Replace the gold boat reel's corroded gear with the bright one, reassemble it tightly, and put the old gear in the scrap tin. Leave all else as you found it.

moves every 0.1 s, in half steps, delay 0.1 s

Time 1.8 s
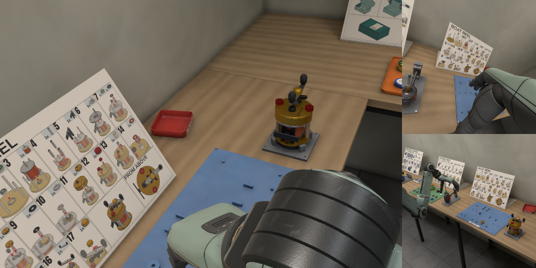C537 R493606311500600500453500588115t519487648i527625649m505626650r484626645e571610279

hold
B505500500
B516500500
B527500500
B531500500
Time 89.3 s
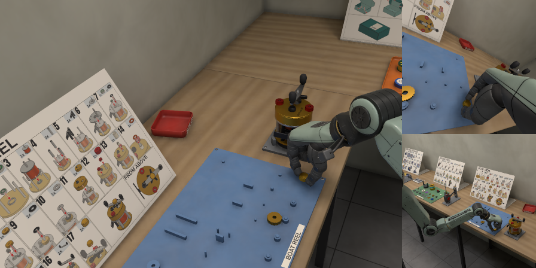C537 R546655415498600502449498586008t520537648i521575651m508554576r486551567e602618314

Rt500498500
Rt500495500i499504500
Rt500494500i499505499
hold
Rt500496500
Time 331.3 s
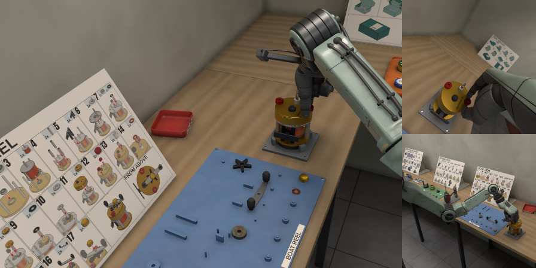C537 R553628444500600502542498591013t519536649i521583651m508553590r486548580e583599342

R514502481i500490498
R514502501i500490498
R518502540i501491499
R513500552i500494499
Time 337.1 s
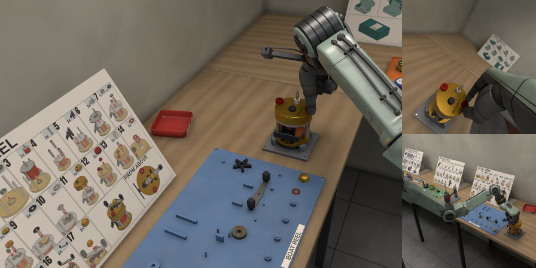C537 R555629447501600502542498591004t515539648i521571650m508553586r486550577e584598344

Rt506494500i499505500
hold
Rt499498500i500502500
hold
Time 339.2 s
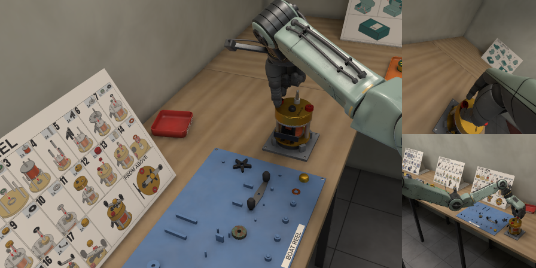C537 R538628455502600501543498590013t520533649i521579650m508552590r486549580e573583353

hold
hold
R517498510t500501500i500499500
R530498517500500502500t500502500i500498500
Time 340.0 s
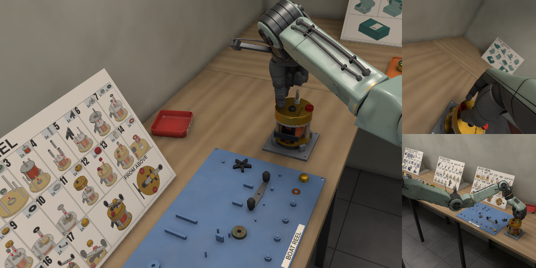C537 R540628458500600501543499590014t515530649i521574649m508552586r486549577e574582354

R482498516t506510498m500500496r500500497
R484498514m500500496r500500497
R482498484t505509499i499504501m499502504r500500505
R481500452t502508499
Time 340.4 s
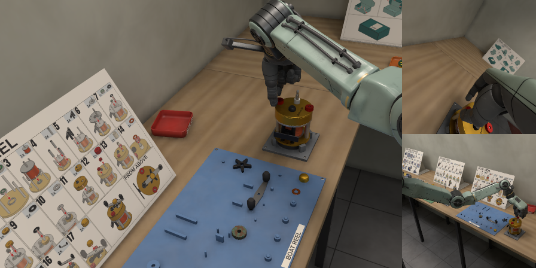C537 R536628459500600501543499590011t520533649i522573649m508552582r486549573e572578356

R496500457t500502500
R514500481t499499500m500500502
R523504488i500494499m500499501
R521504488i499491499m500499501
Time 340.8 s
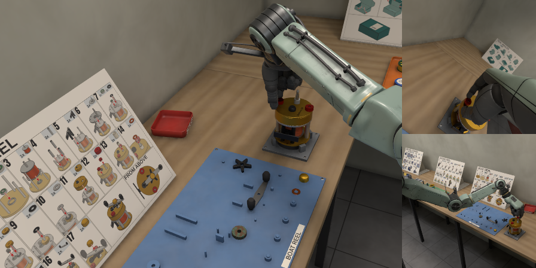C537 R536628453500600503543498590013t520537648i521584651m508554588r486549579e573585351

R514502485i500490498m500499501
R511500487t500499501i501490498m500499501
R516502520i501491498m500499501
R519500552i501492498m500500501
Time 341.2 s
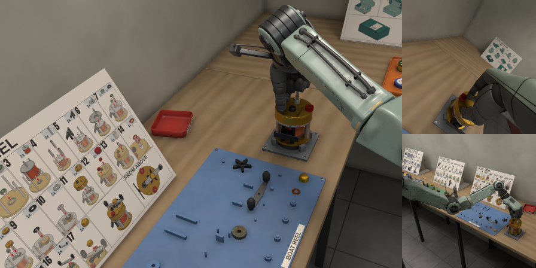C537 R540628451500600502543498590010t520536649i521577650m508552589r486549579e575589349

R504500543i500499500
R486500517i499503501
R479498508t503505499i499505501
R477500510t507507499
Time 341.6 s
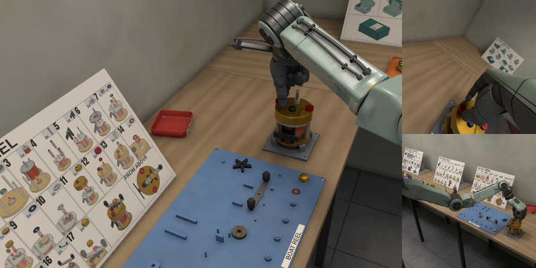C537 R540628458501600501543499590014t513530649i521574650m508553590r486549579e574582354

R480500514t509508498
R485500512t509511498
R482500482t506513497
R481500452t503511498
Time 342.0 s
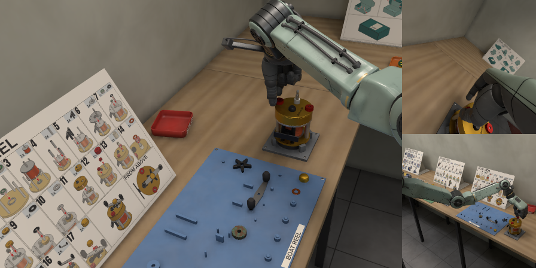C537 R536628459500600501543499590011t522534649i521576650m508553590r486549579e572578356

R496500457t499503500
R514500481t497497501
R521504488t496495501i500494499
R522504486i500491499
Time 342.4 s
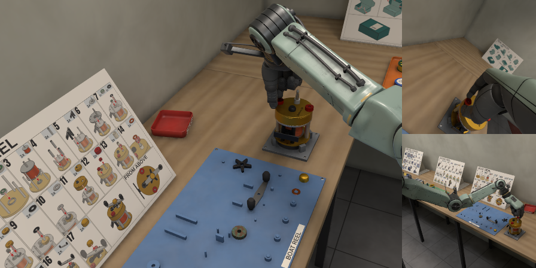C537 R536628453500600503543498590010t521539648i520583651m508553590r486549579e573585351

R516502484i501490498
R511500489i501490498
R516500520i501491498
R519500550i501492498
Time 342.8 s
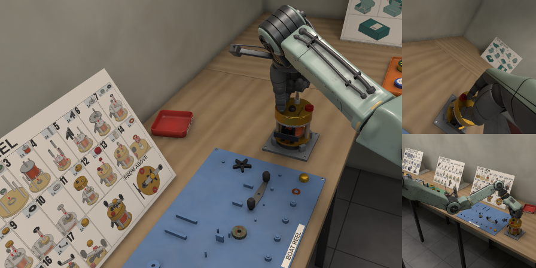C537 R540628451500600502543498590009t520536648i521577650m508553590r486549579e575589349

R506500543i500498499
R486500517i499503501
R477500508i499505501
R477502510t507506500
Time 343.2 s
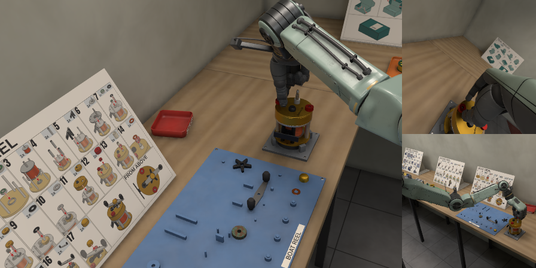C537 R540628458501600501543499590013t513531649i521574650m508553590r486549579e574582354

R480502514t509507500
R485502512t510510499
R484502482t507512498
R481500452t503511498
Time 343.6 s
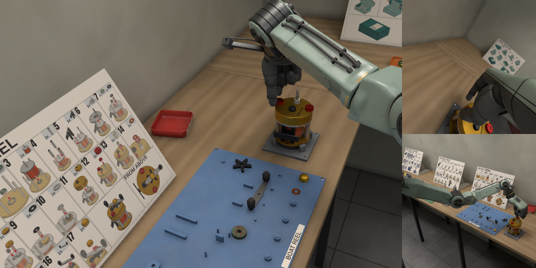C537 R536628459500600501543499590011t522534649i521576650m508553590r486549579e572578356

R495500455t499502500
R514500479t497497500
R523506488t496495501
R521508488i500493499
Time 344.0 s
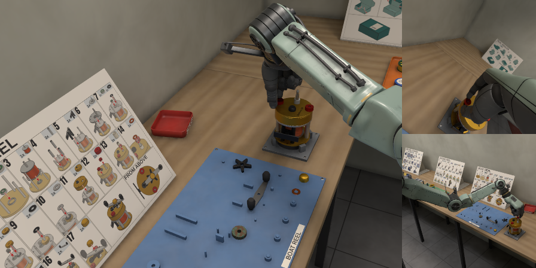C537 R536628453500600503543497590010t521538648i520582651m508553590r486549579e573585351

R516506484i501491499
R510504483i501491499
R503504488i501491499
hold
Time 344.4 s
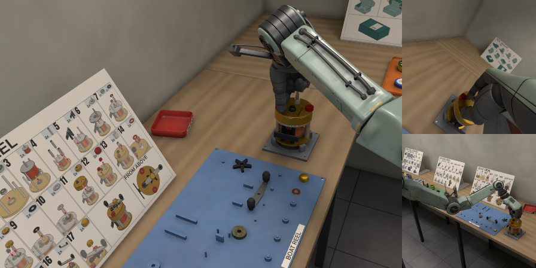C537 R539628450500600502543498590011t519535649i520578651m508553590r486549579e575589348

hold
Ri500495499
R500502504i500496498
R509502529
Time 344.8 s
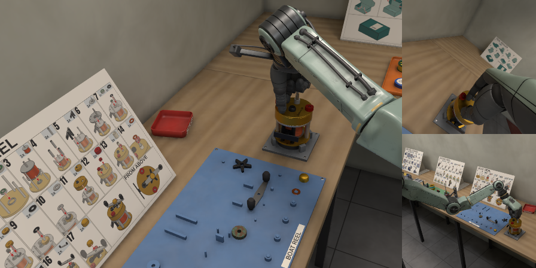C537 R540628450500600502543498590010t519535649i521575650m508553590r486549579e575589348

R516502554
R503500545i500501500
R486500519i499504501
R479498508t503505499i499505501
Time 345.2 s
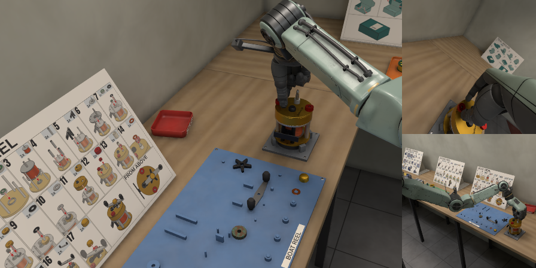C537 R541629458501600501543499590013t515531649i521572649m508553590r486549579e575583354

R479500508t507507499
R480502514t509508499
R483502512t510511499
R482500482t507513498
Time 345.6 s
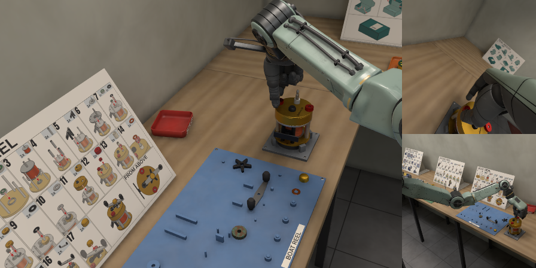C537 R537629459500600501543499590016t519529650i521576650m508553590r486549579e572579356

R481500452t503511498
R496500457t499502499
R514500481t497496500
R523504490t496495501i500494499
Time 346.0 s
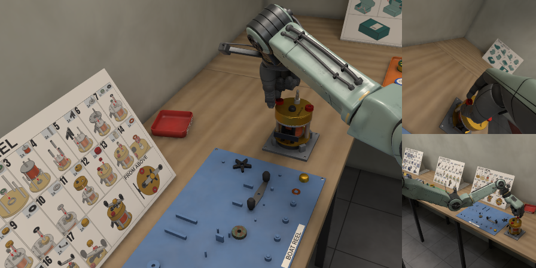C537 R534628453500600503543497590008t523541648i521583651m508553590r486549579e572584351

R522506486i500492499
R516506484i500491499
R513504487i501491498
R516504520i501491498
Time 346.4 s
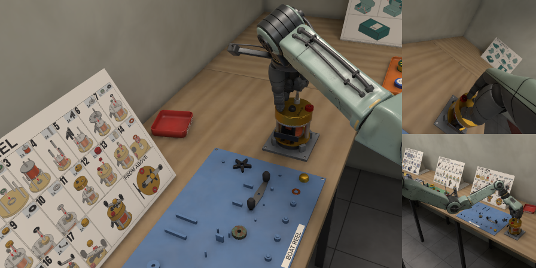C537 R539628451500600502543498590011t520536649i520580651m508553590r486549579e574588349

R519502550
R506500543i500498500
R486500517i499503501
R479500508i500504501
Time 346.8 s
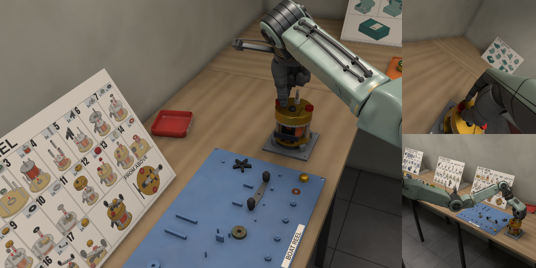C537 R541629458500600501543499590012t515531649i521573649m508553590r486549579e575583354

R479500510t507506499
R480502516t509507499i500502500
R485502512t510510499
R482502482t507513498
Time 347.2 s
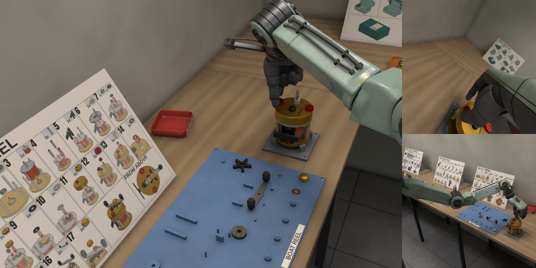C537 R537628459500600501543499590016t519529649i521576650m508553590r486549579e572579356

R481500452t503511498
R497500455t499502499
R514498481t497497501
R523504490t496495501i499494499
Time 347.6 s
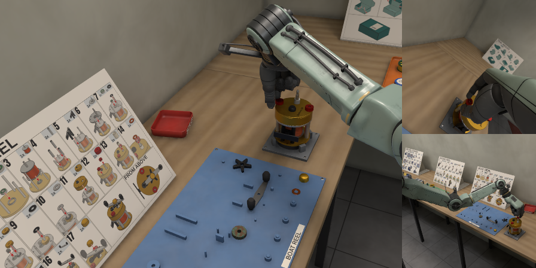C537 R534628453500600503543497590009t523540648i521583651m508553590r486549579e572584351

R521506488i499492499
R516502484i500490498
R513502487i501490498
R516502520i501490498
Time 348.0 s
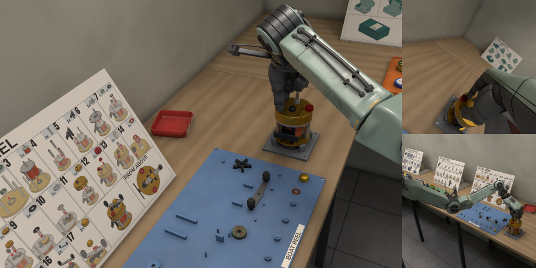C537 R539628451500600502543498590011t520536649i520580651m508553590r486549579e574588349

R519500550
R506500543i500498500
R486500517i499503501
R479500508i499504501
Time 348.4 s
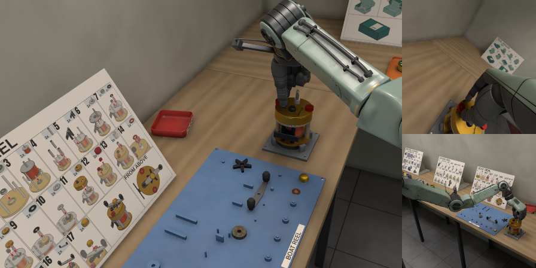C537 R541629458500600501543499590012t515531649i521572649m508553590r486549579e575583354

R479502510t506506500
R482502514t508508499i500502500
R485502512t509510499
R482502482t507513498
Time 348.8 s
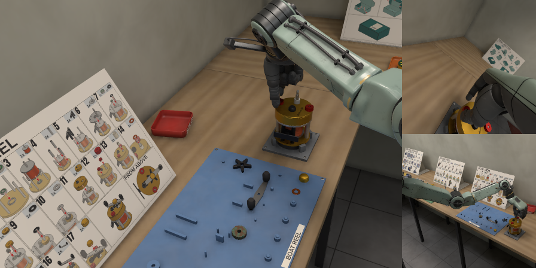C537 R537628459500600501543499590016t519529650i521576650m508553590r486549579e572579356

R481500452t504511498
R496500457t500502499
R514500481t497497501
R523506488t496495501
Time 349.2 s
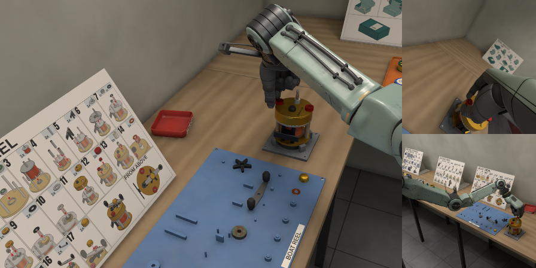C537 R534628453500600503543497590008t523540648i521582651m508553590r486549579e572584351

R524506486i499493499
R516504484i500491498
R510502483i500490498
R503502488i501491498
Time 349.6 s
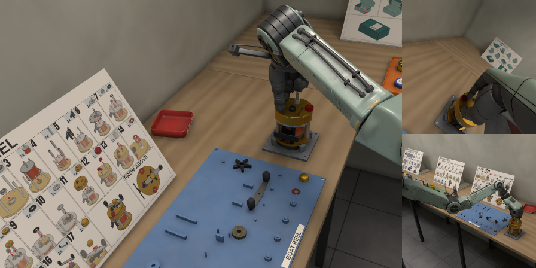C537 R539628451500600502543498590011t520536649i520580651m508553590r486549579e575588349

Ri501492498
hold
hold
hold
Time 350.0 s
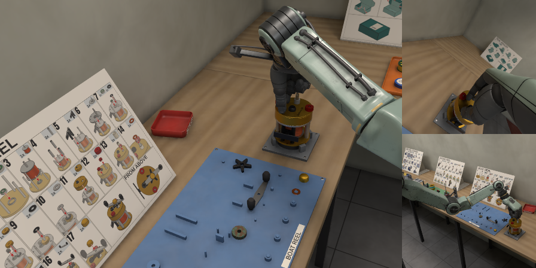C537 R540629450500600502543498590009t520536649i521576650m508553590r486549579e575589348

Ri500496499
R501500508
R512502537
R514500556i500498500
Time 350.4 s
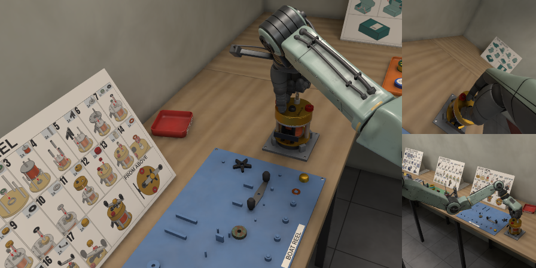C537 R540629451501600502543498590008t520536649i521573649m508553590r486549579e575589349

R500500538i499502501
R484500514i499504501
R479500508t504506500
R479502510t507507499i500503500
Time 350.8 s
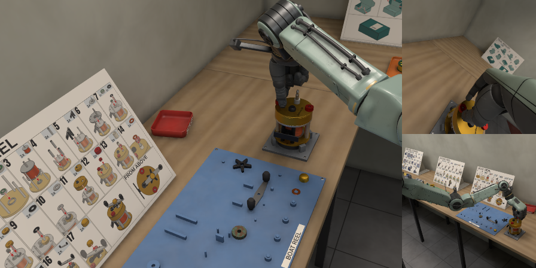C537 R540628458501600501543499590014t514530649i521575650m508553590r486549579e574582354

R482502516t509509499
R485500508t509511498
R480500476t506513498
R483500450t502510498
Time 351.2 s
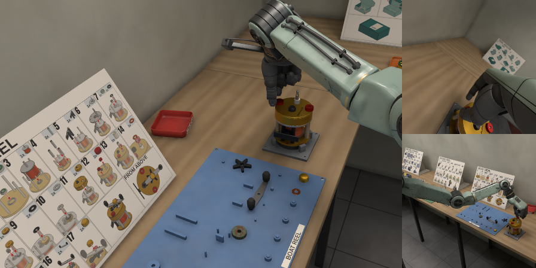C537 R536629459500600501543499590010t522536649i521577650m508553590r486549579e572578356

R500500462t499501500
R516500484t497496501
R523506490i499494499
R523508488i499493499
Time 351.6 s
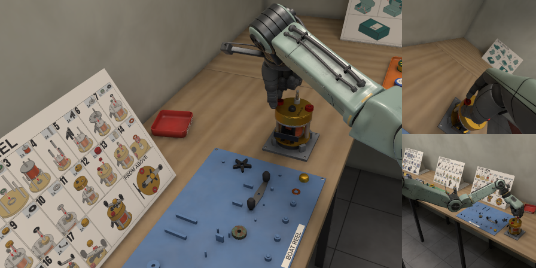C537 R536628453500600503543497590010t521538648i521581650m508553590r486549579e573585351

R516510484t499498500
R507510491i500494500
R498506516i500494499
R492504535i500493499
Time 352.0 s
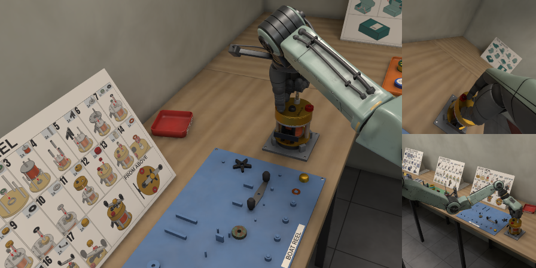C537 R539628451500600502543498590011t520536649i520578651m508553590r486549579e575589349

R491502525i500495499
R497500508
hold
Ri500500499
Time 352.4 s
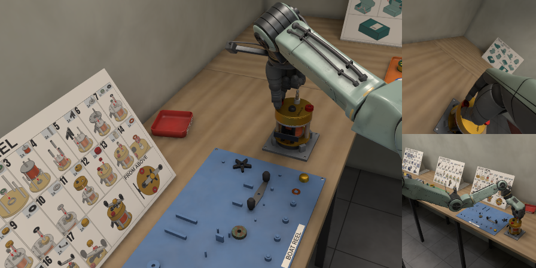C537 R538629455500600501543498590008t520536649i521573650m508553590r486549579e573584353

Rt500502500i500499500
Rt500505500i500501500
Ri500502500
R500500500t500501500i500499500
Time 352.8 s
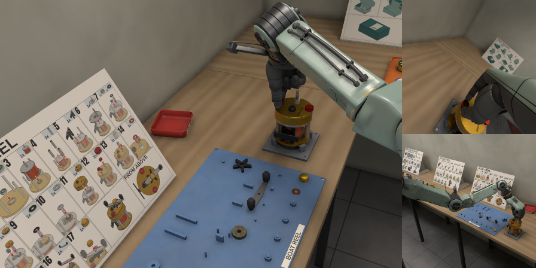C537 R538629455500600502543498590007t520538649i521574650m508553590r486549579e573584352

Rt500504499i500495499m500500498r500500499
Rt500503499i500496500m500499496r500500496
Rt500504499i500496499
Rm500500496r500500496
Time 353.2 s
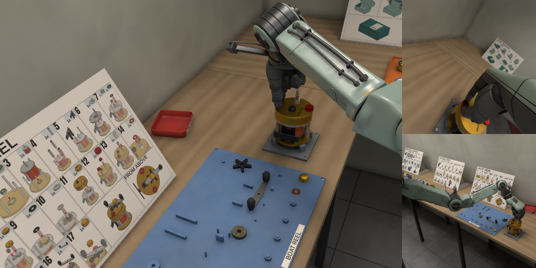C537 R538629455500600502543498590005t519538649i521573650m508553588r486549578e573584353

Rm500500497r500501497
Rm500500497
Rm500500498
hold
Rt501505499
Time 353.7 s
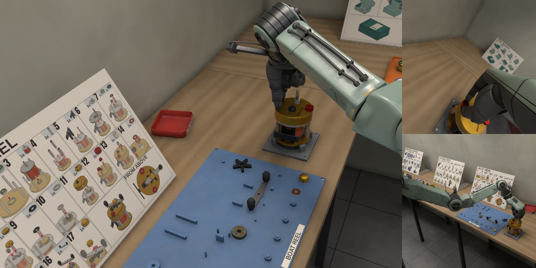C537 R538629455500600502543498590005t520538649i521572650m508553582r486550573e573584353

Rm500500499r500500499
hold
hold
Rm500500499
Rr500500499
hold
Rt501506498i501496499m500500499
hold
hold
Rm500500499r500501499
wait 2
R500502502m500500499
Ri500495499r500500499
hold
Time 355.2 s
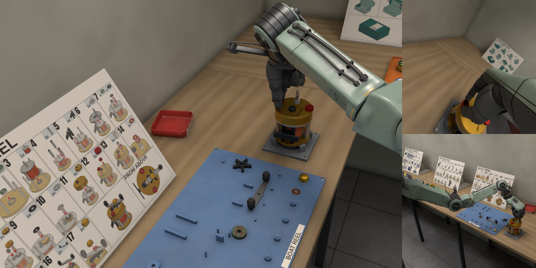C537 R538629455500600502543498590005t520538648i522572650m508553579r486551570e573584353

Rt501507499m500501499
Rt501506499
Rt501508498i501493498m500500501
Rt500501499i500499499m500499502r500500502
Rt500495500i500505500m500499503r500499503
Rt497496500i502505500m500500503r500499503
Rt492499500i508502500m500500503r500500503
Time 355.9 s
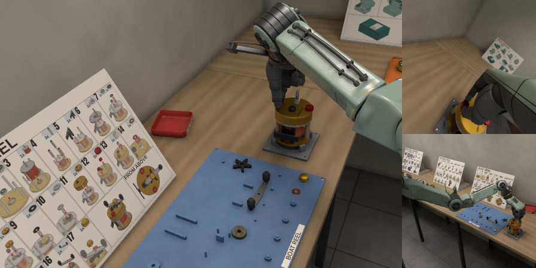C537 R538629456500600502543498590007t519536648i521573650m508553580r486550572e573584353

Rt487503500i512496500m500500503
Rt486507500i512493500m500500503r500500502
Rt492507500i507493500
Rt499508500i501493500r500500502
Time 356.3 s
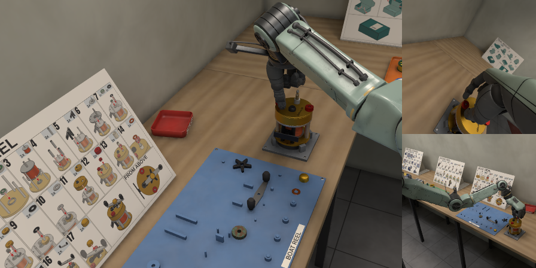C537 R538629456500600502543498590005t507538649i534572650m508553584r486550575e573583353

Rt505508500i496492499m500500501
Rt507509499i495492498r500500501
Rt507504500i496495499m500500501
Rt507503499i497496498r500500501
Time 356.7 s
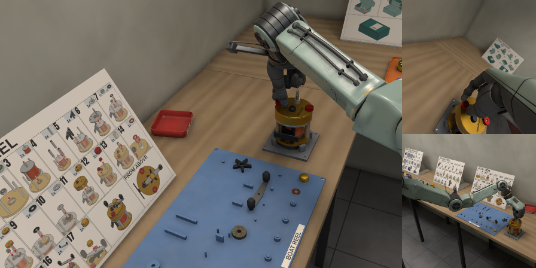C537 R538629456500600502543498590000t506545649i534566650m508553586r486550576e573583353

Rt508502499i496496498
Rt509502499i496497498m500500501
Rt510502499i495497498
Rt511503499i494496498
